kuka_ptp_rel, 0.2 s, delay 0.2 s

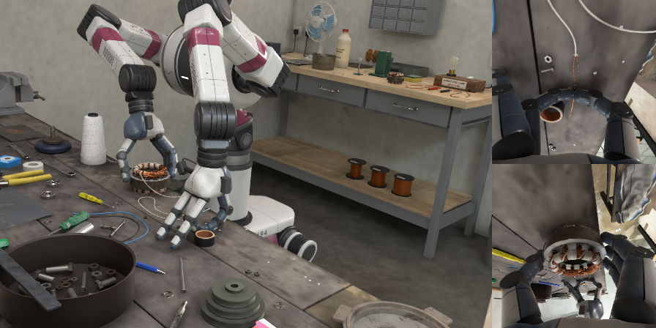R joints 125 -13 69 79 108 45 102, 525 255 888, 11 41 -91, -97 26 0, 90, tips 0 -53 145, 23 48 147, 0 54 147, -23 52 147. L joints 141 8 -42 89 43 -48 -62, 561 525 850, 3 1 -100, -100 -1 -3, 0, tips 0 8 128, 23 -100 132, 0 -6 130, -23 -100 132. Torso joints 124. Camera 1204 1275 1321, -67 -68 -31, -73 68 8

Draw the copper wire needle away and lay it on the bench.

R: PTP_REL {A1 0.09, A2 0.07, A3 -0.01, A4 0.19, A5 -0.05, A6 -0.07, A7 0.13}
R: GRIP(74.9)
L: PTP_REL {A1 0.58, A2 -0.24, A3 -0.32, A4 0.13, A5 -0.31, A6 -0.47, A7 0.16}
L: SET_thumb({thumb_x 0.0, thumb_y -0.5, thumb_z -1.0})
L: SET_index({index_x 0.0, index_y 5.4, index_z 4.4})
L: SET_middle({middle_x 0.0, middle_y 1.4, middle_z -0.9})
L: SET_ring({ring_x 0.0, ring_y 5.4, ring_z 4.4})
